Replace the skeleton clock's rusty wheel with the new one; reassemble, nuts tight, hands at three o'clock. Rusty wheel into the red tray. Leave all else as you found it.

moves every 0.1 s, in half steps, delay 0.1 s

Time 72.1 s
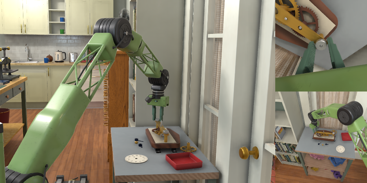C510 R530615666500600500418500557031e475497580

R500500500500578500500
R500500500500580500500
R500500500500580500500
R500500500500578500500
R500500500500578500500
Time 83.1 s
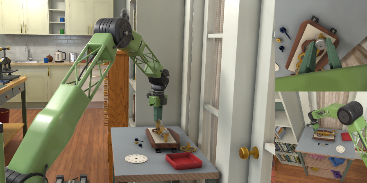C510 R530615666500600500556500583025e476497580

R500500500500422500500
R500500500500420500500
R500500500500420500500
R500500500500422500500
R500500500500422500500
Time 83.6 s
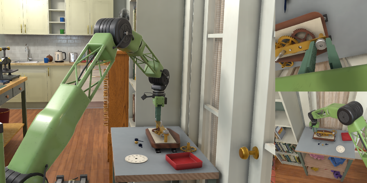C510 R530615666500600500484500599025e476497580

R500500500500422500500
R500500500500422500500
R500500500501422498500
R500500500501422498500
R500500500500420500500
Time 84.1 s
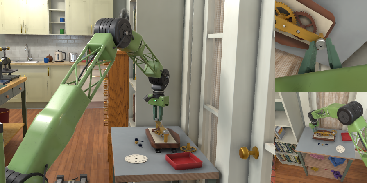C510 R530615666500600500421500561025e475497580

R500500500500420500500
R500500500500422500500
R500500500500422500500
R500500500500422500500
R500500500498422499500
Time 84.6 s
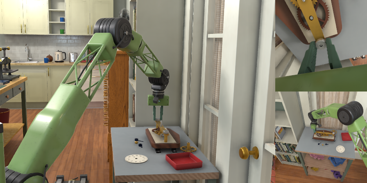C510 R530615666500600500401500490025e475497580

R500500500500422500500
R500500500500422500500
R500500500500422500500
R500500500500420500500
R500500500500420500500
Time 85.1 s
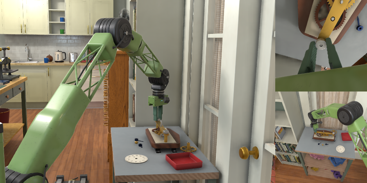C510 R530615666500600500434500425025e475497580

R500498500500422500500
R500498500500422500500
R500496500500422500500
R500496500500422500500
R500494500500422500500
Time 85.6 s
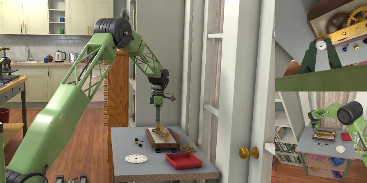C510 R530615666500600500504500400025e475497580

R500492500500422500500
R500492500500420500500
R500490500500430500500
R500490500500462500500
hold
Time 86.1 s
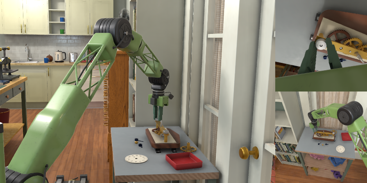C510 R530615666500600499570500428025e475497580

hold
R500496500501516498510
R500500500501534498507
R500500500500554500500
R500504500500570500500
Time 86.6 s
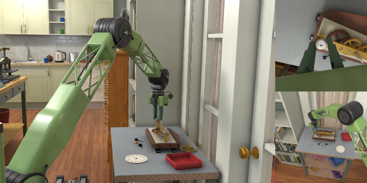C510 R530614666500600500564500423034e475496580

R500502500500578500500
R500500500500580500500
R500502500500580500500
R498502499500578500500
R500500500500578500500
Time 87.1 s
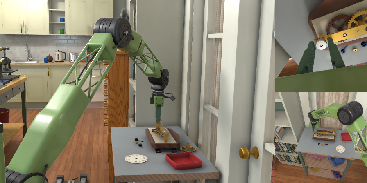C510 R530615666500600500496500400032e475497580

R500500500500580500500
R500500500500580500500
R500500500500578500500
R500500500500578500500
R500500500500578500500
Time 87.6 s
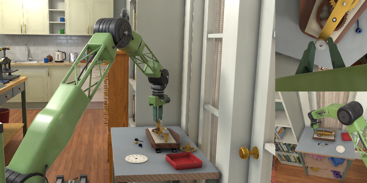C510 R530615666500600500428500430032e475497580

R500500500500580500500
R500500500502580501500
R500500500502578501500
R500500500500578500500
R500500500500580500500
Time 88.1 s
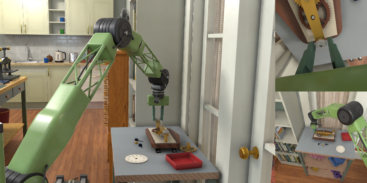C510 R530615666500600500400500499032e475497580

R500500500500580500500
R500500500500578500500
R500500500500578500500
R500500500500580500500
R500500500500580500500
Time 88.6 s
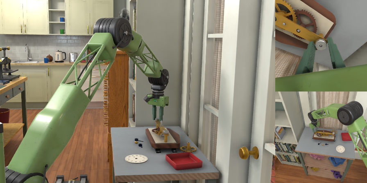C510 R530615666500600500427500568032e475497580

R500500500500578500500
R500500500500578500500
R500500500500578500500
R500500500500580500500
R500500500502580501500
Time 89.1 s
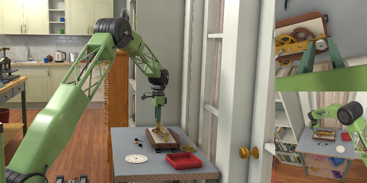C510 R530615666500600500494500600032e475497580

R500500500502578501500
R500500500500578500500
R500500500500580500500
R500500500500580500500
R500500500500578500500
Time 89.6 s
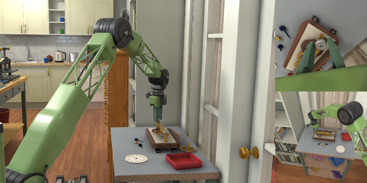C510 R530615666500600500565500576032e475497580

R500500500500578500500
R500500500500580500500
R500500500500580500500
R500500500500578500500
R500500500500578500500
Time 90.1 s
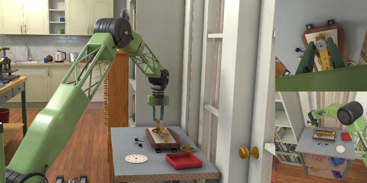C510 R530615666500600500599500510032e475497580

R500500500500558500479
R500500500500498500500
R500500500500444500500
R500498500500422500500
R500498500500418500500
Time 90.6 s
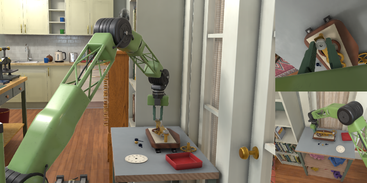C510 R530615666500600500600500491025e475497580

R500498500500420500500
R500498500500420500500
R500496500500420500500
R500496500500420500500
R500494500500420500500
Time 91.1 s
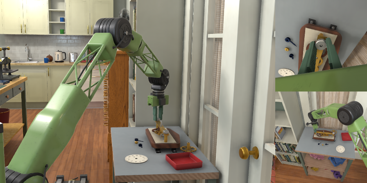C510 R530615666500600500577500563025e475497580

R500492500500420500500
R500492500500420500500
R500490500500420500500
R500490500500430500500
R500490500500462500500
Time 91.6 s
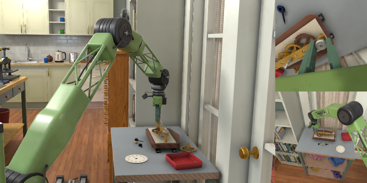C510 R530615666500600500511500599025e475497580

hold
R500490500500498500500
hold
hold
R500490500500486500500
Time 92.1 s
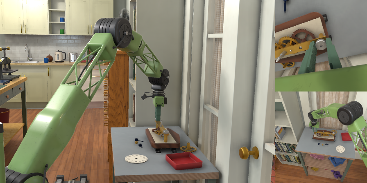C510 R530615666500600500494500600025e475497580

R500490500500466500500
R500490500500444500500
R500490500500428500500
R500490500500422500500
R500490500500420500500
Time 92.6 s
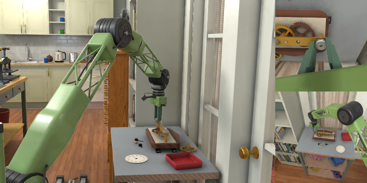C510 R530615666500600500456500590025e475497580

R500490500500418500500
R500490500500418500500
R500490500500420500500
R500490500500420500500
R500490500500418500500
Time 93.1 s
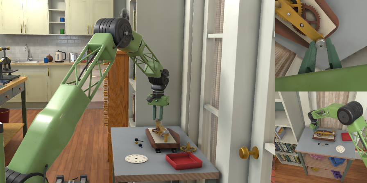C510 R530615666500600500406500534025e475497580

R500490500500418500500
R500490500500420500500
R500490500502426501500
R500490500502454501500
hold
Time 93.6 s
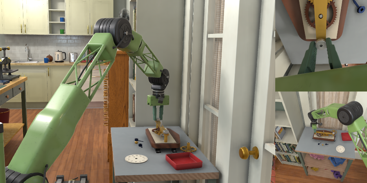C510 R530615666500600500409500459025e475497580

R500490500500498500500
hold
R500490500501498498500
R500490500501484498500
R500490500500468500500
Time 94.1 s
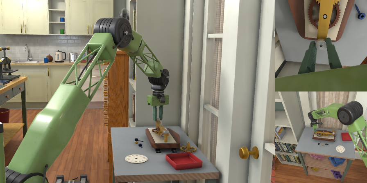C510 R530615666500600500413500451025e475496580

R500490500500448500500
R500490500500430500500
R500490500500422500500
R500490500500420500500
R500490500500420500500
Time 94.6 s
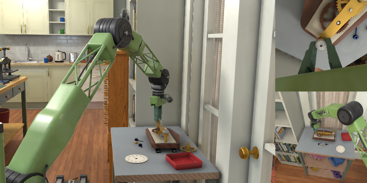C510 R530615666500600500455500410025e475497580

R500490500500420500500
R500490500500420500500
R500498500500422500500
R500504500500422500500
R498500499500420500500
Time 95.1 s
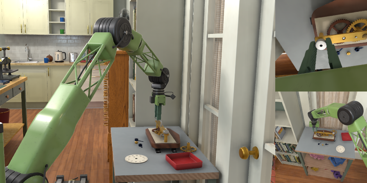C510 R530613666500600500530500405025e475496580

R498500499500420500500
R500500500500440500500
R500500500500472500500
R500500500
hold
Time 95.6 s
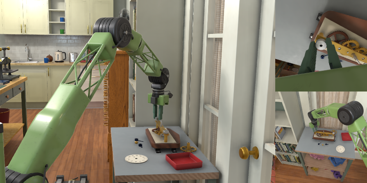C510 R530613666500600500573500431025e475496580

hold
R500492500500516500500
R500486500500532500500
R500484500500538500500
R499484502500538500500
R499484504500536500500
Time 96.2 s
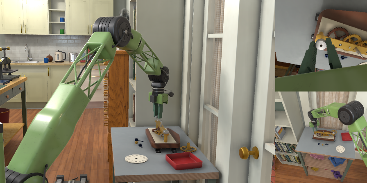C510 R530611666500600500558500418025e475495579

R500484507500536500500
R499488512500538500500
R497492513500538500500
R496496515500536500500
R496498515500536500500
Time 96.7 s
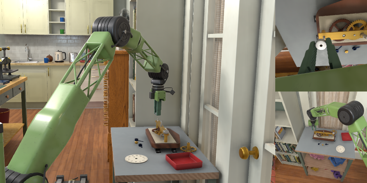C510 R529608669500600500525500403025e474496580

R495498516500536500500
R497502518500536500500
R498504516500538500500
R496504515500538500500
R496504515500536500500
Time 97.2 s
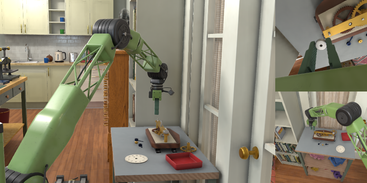C510 R528608673500600500490500401025e474498583

R496506515500536500500
R497508513500538500500
R497508513500538500500
R499510512500536500500
R499510512500536500500
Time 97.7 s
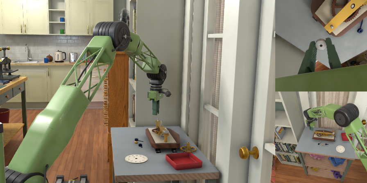C510 R527609677500600500455500411025e474500586

R499508512500536500500
R499510512500536500500
R497512510500538500500
R497512510501538498500
R497512510501536498500
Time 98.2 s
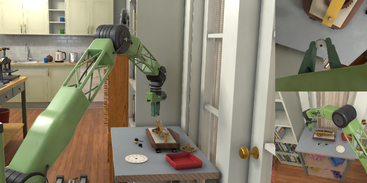C510 R527613680500600500427500432025e474503588

R498512509500536500500
R498514509500536500500
R498514509502538501500
R498514509502538501500
R498514509500536500500
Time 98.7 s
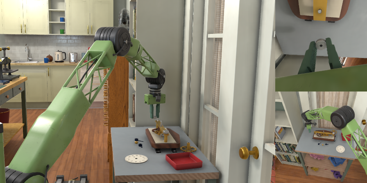C510 R526616683500600500407500462025e474506591

R497512508500536500500
R498512506500536500500
R499514504500536500500
R498516506500538500500
R499514504500538500500
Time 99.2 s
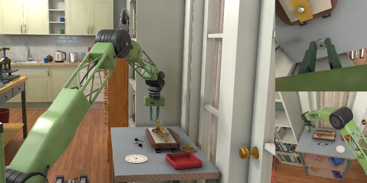C510 R526620685500600500400500497025e475508593

R499516504500536500500
R499516504500536500500
R499514504500538500500
R500514503500538500500
R500514503500536500500
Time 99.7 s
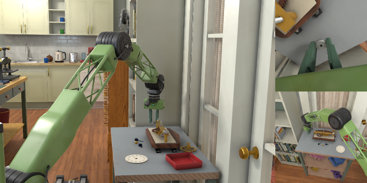C510 R526624686500600500406500533025e475510595

R499516504500536500500
R499516504500536500500
R500516503500536500500
R500516500500538500500
R500516500500538500500
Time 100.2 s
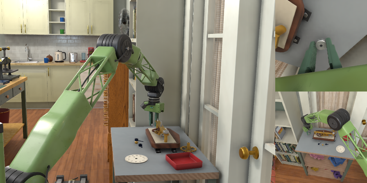C510 R525629687500600500423500564025e476513597

R499516502500536500500
R499516502500536500500
R500514500500538500500
R500514500500538500500
R500516500500536500500
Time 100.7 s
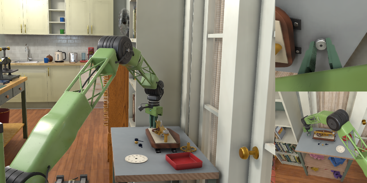C510 R525633687500600500451500587025e477515598

R500516500500536500500
R500512500500534500500
R500506500500520500500
R500502500500506500500
hold
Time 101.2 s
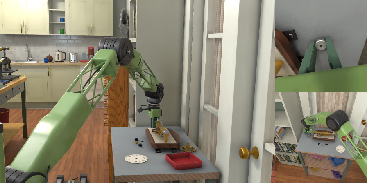C510 R525637687500600500479500598025e477516599

hold
R500500500500500500510
R500500500500500500509
hold
hold
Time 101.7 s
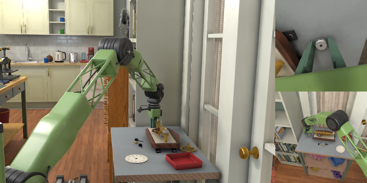C510 R525637687500600500479500598034e477516599

R500492500
R500478500
R500458500
R500442500500502500500
R501432496500510500500
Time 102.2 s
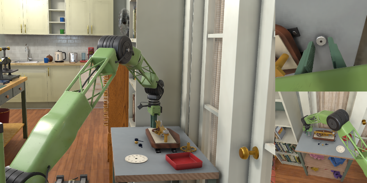C510 R525630687500600500480500598034e476514598

R503428487500524500500
R505428474500532500500
R505432458500536500500
R506444446500536500500
R507454435500536500500
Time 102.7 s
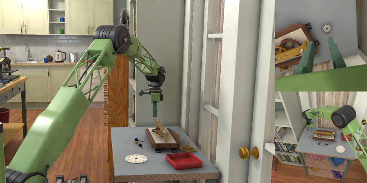C510 R526611680500600500506500600034e474504589

R509464429500536500500
R510472425500536500500
R510480425499536502500
R510484422499536502500
R511488420500536500500
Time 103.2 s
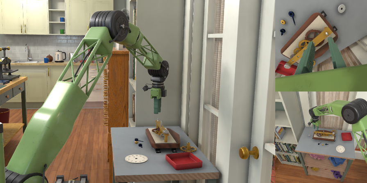C510 R529603660500600500540500592034e472490574

R511492420500536500500
R511496420500536500500
R510500422497534500500
R511502420497534500500
R513506421500536500500
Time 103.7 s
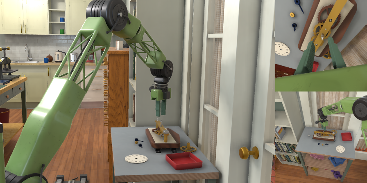C510 R532602637500600500568500573034e472480559

R509508419500536500500
R510514422500536500500
R510522425500536500500
R511528427499536502500
R508534443497530500500
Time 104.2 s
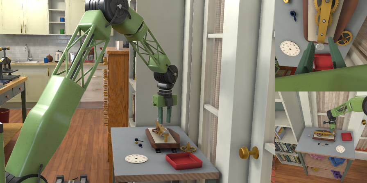C510 R535606616500600501589500545034e472474547

R505542471498520499500
R500536490500512500500
R500526497
R500516500
hold
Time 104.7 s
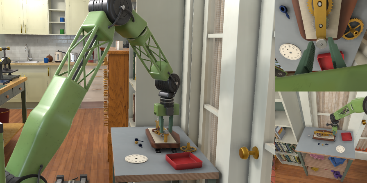C510 R536615610500600500595500532034e476475546

hold
hold
R500500500500484500477
R500500500500466500500
R500500500500446500500
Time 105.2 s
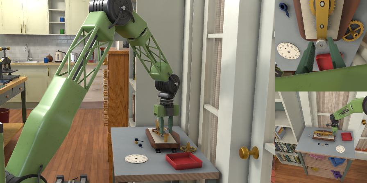C510 R536615610500600500592500540029e476476547

R497500500500428500500
R497500500500420500500
R497500500500418500500
R497500500500418500500
R497500500500418500500
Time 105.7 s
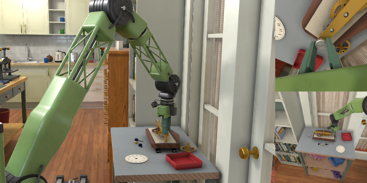C510 R536615610500600500545500590025e476476547

R497498500500418500500
R497498500500418500500
R496498499500418500500
R496498499500418500500
R496498499499418502500
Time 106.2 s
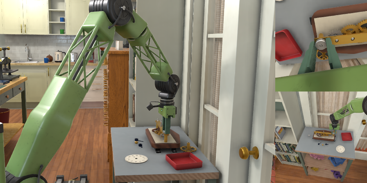C510 R536615610501600500469500595025e476476547

R496500499499418502500
R498500499500418500500
R497500498500418500500
R497500498500418500500
R497500498499418502500
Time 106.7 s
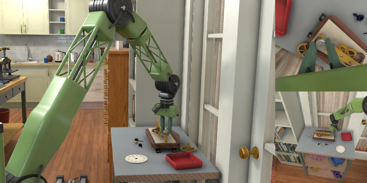C510 R536615610500600501411500545025e476476547

R498500499497418500500
R498500499498418499500
R498500499500418500500
R498500499500418500500
R498500499500418500500
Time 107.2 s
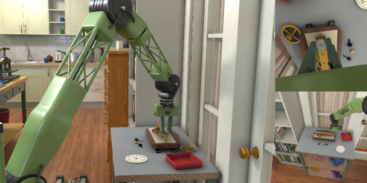C510 R536615610500600500405500469025e476476547

R498500499500420500500
R498498499500420500500
R498498499500418500500
R498500499500418500500
R498500499500418500500
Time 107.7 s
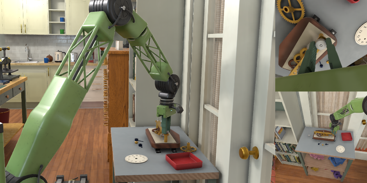C510 R536615610500600500453500412025e476476547

R498500499500418500500
R498500499500418500500
R498498499500418500500
R498498499500418500500
R498498499500420500500
